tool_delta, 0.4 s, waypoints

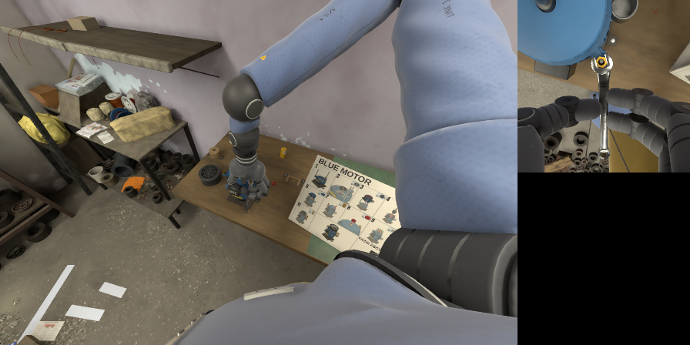R -37 537 363, -1 100 0, 98 1 -20, 4, tips 0 -14 159, 15 12 161, -15 13 161. Base. Head -20 49. Camera 711, 0 76 65, 100 0 0

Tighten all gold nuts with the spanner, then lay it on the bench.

R500495500500501505496t500502499i500496498m500495498 B500500500 E500500
